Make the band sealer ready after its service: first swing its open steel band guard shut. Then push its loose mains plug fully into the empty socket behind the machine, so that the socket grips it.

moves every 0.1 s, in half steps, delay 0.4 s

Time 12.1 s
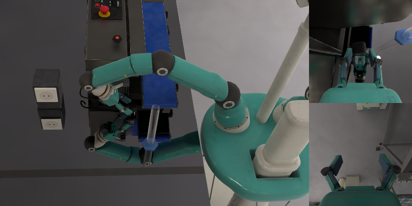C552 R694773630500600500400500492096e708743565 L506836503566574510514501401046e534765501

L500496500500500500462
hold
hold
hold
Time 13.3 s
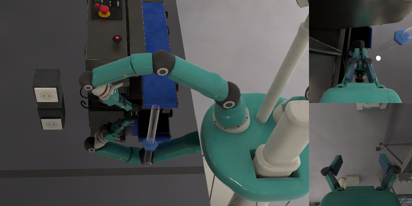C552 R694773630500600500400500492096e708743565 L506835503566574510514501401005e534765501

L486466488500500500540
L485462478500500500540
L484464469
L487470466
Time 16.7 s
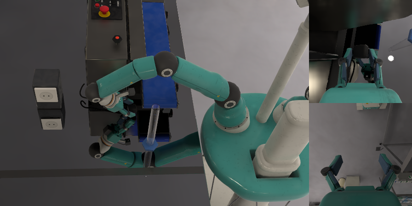C552 R694773630500600500400500492096e708743565 L509839503560575529519522404046e536761497

hold
hold
hold
hold
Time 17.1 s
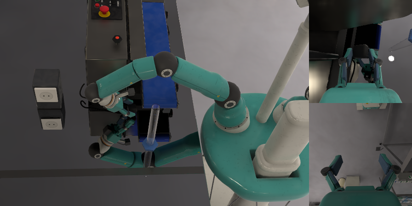C552 R694773630500600500400500492096e708743565 L509839503560574529519522404045e536762496

L494482494
L486466490501500502500
L476460484500500506500
L472466484499500511500
L463480482498502521500
L457494482499504532500
L453500483499504536500
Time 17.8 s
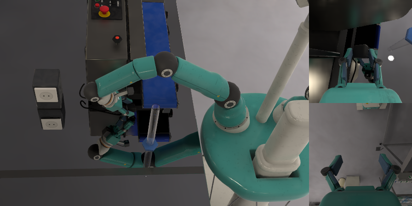C552 R694773630500600500400500492096e708743565 L507835502559575530519523404045e537761496

L451500484497502537500
L452496486497502539500
L453496485497504539500
L454496487497504539500
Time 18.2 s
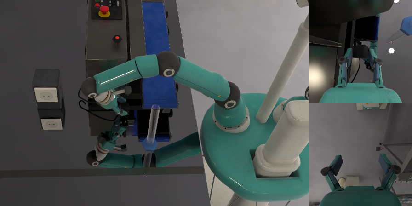C552 R694773630500600500400500492096e708743565 L498832498546584528513525404045e539758495

L453496490497504539500
L453498492497504539500
L453498492497504539500
L453498490497502539500
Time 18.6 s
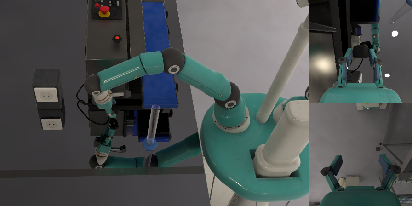C552 R694773630500600500400500492096e708743565 L488832495522594526503525403045e543754495

L453498490497502539500
L453500492497504537500
L451500492497504537500
L451504490499504538500
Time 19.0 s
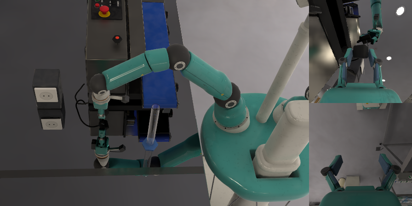C552 R694773630500600500400500492096e708743565 L478832494495597524493524403045e547749496

L451506490499504538500
L449510491497504539500
L448512489497502539500
L448516489497502537500
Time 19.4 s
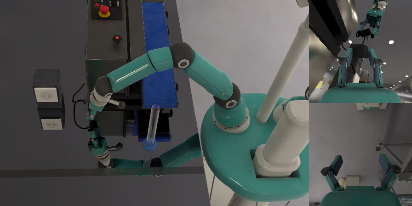C552 R694773630500600500400500492096e708743565 L467833492467591523484518403045e548748495

L452516488498504534500
L462516491498504526500
L472510492498502520500
L484502497499500511500
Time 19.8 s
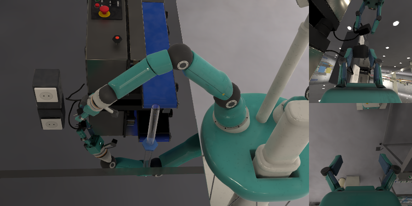C552 R694773630500600500400500492096e708743565 L457836490446581523478513403045e546750494

hold
hold
hold
hold
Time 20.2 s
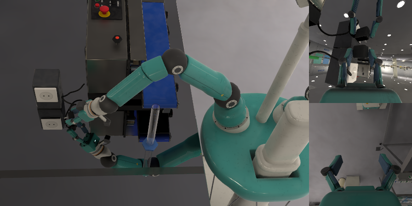C552 R694773630500600500400500492096e708743565 L450839488434571523474507404045e543754492

hold
L501496502
hold
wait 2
L500502500
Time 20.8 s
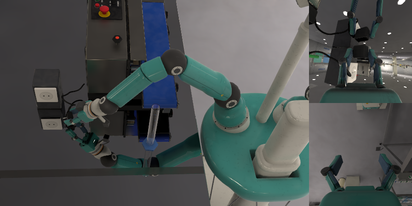C552 R694773630500600500400500492096e708743565 L450839488433571523475507404045e543754493

L500506500
L500508500
L500504500500500500511
hold
L500498500
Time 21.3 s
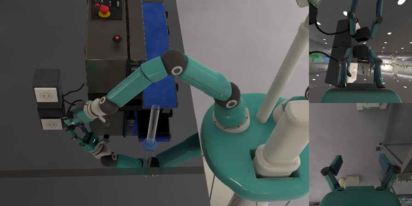C552 R694773630500600500400500492096e708743565 L450840488433571523474507404045e543754493

hold
hold
hold
hold
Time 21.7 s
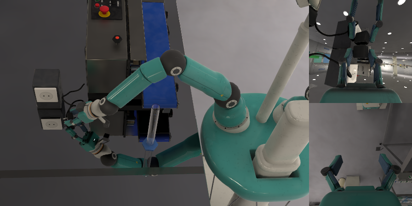C552 R694773630500600500400500492096e708743565 L450841488433571523474507404056e542755492

hold
L503496501500496492500
L503494503498492482500
L501490504496490474500
L503492501495488470500
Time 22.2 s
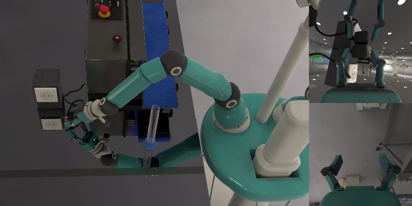C552 R694773630500600500400500492096e708743565 L450841488434571523475507404056e542755492

L503494501494486466500
L503496501493486464497
L504496499493484464500
L504496499492484463494
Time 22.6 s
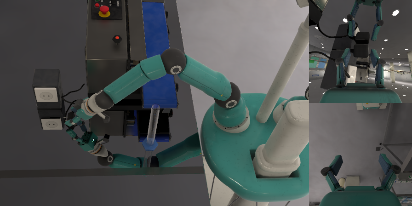C552 R694773630500600500400500492096e708743565 L450839489447583516483508402056e542755494

L504494499491486465500
L504494499492486467500
L502496499495486470500
L502496499497490476500
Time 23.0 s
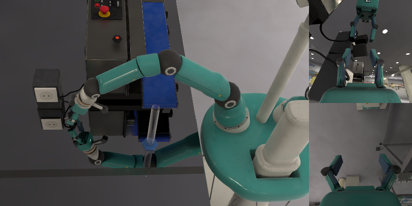C552 R694773630500600500400500492096e708743565 L451839489467594508494506400050e537760496

L501498502498494486500
L501498502
hold
hold
